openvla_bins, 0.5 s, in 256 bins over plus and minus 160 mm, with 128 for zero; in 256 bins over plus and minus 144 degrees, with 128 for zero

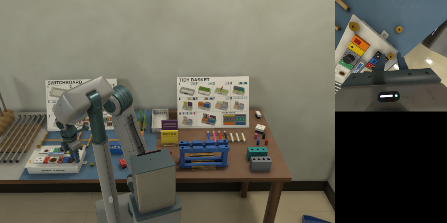R -453 231 1500, 3 84 54, 72 35 -59, 32. Base. Camera 1064, -2 -84 -54

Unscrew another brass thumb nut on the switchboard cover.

128 128 128 128 119 123 1 128 128 128
